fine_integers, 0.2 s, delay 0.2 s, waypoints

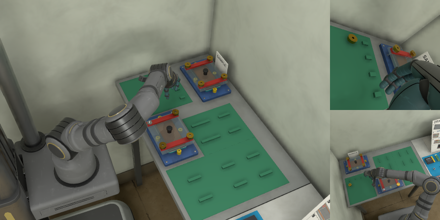R 465 182 879, 0 -1 -100, 72 69 0, 40, tips 13 13 104, 18 65 105, 3 66 105. Base. Camera 89 -765 1923, 23 62 -75, 94 -35 0
46457,18223,87949,12351,28832,-56,3994,1269,1303,10444,1767,6534,10527,326,6579,10512,0,0,0

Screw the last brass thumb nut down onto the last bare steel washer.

47145,28641,86949,4577,31030,33,4011,1232,1279,10443,1762,6533,10525,329,6586,10508,-42,4,-2
